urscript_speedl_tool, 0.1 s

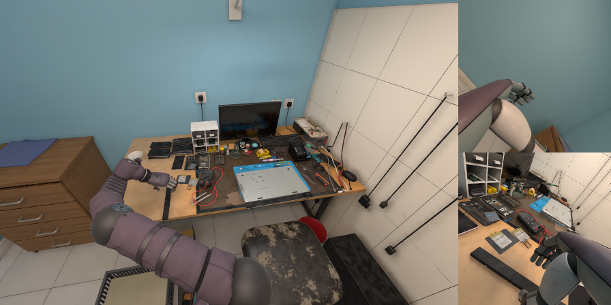R -346 731 626, -4 98 17, 97 0 24, 54, tips 15 7 139, 21 77 140, 4 77 140, -12 77 136, -27 80 121. L -683 509 -3, -60 -5 80, 80 -5 60, 114, tips 15 24 137, 21 -109 141, 4 -109 140, -13 -110 136, -28 -111 118. Camera 804, 0 61 79, 100 0 0

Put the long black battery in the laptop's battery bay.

speedl(in_tool([-0.034, 0.008, 0.124, 0.00, 0.00, 0.00]), a=5) # right
rq_move(152) # right
set_thumb([0.000, 0.000, 0.000]) # right
set_index([0.000, 0.000, 0.000]) # right
set_middle([0.000, 0.000, 0.000]) # right
set_ring([0.000, 0.000, 0.000]) # right
set_little([0.000, 0.000, 0.000]) # right
speedl(in_tool([0.000, 0.000, 0.000, 0.00, 0.00, 0.00]), a=5) # left
rq_move(0) # left
set_thumb([0.000, 0.000, 0.000]) # left
set_index([0.000, 0.000, 0.000]) # left
set_middle([0.000, 0.000, 0.000]) # left
set_ring([0.000, 0.000, 0.000]) # left
set_little([0.000, 0.000, 0.000]) # left
